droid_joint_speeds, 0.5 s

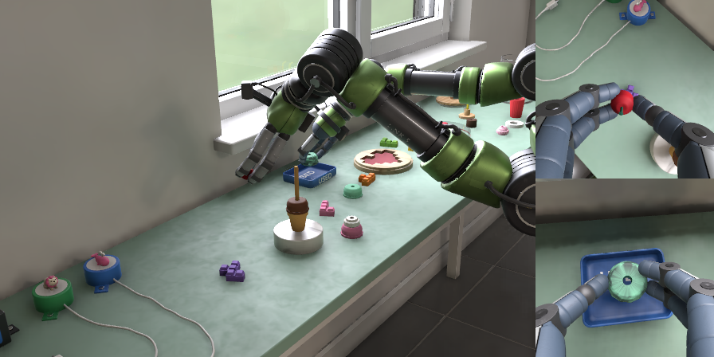R joints -17 34 57 33 -53 81, 770 11 63, 59 -6 -81, 0 -100 7, 31, tips 0 -24 145, 12 22 146, -12 27 147. L joints 28 8 120 31 -86 101, 563 432 208, 43 38 -82, 67 -75 0, 10, tips 0 14 144, 12 -13 146, -12 -13 146. Torso joints 634. Camera -95 1102 573, 63 -68 -38, -75 -66 -5

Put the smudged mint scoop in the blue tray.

[0.00, 0.01, -0.15, 0.06, 0.11, -0.10, 0.87, 0.000, 0.000, 0.000, 0.000, 0.000, 0.000, 0.000, 0.000, 0.000, 0.00, 0.00, 0.00, 0.00, 0.00, 0.00, 1.00, 0.000, 0.000, 0.000, 0.000, 0.000, 0.000, 0.000, 0.000, 0.000, 0.000]
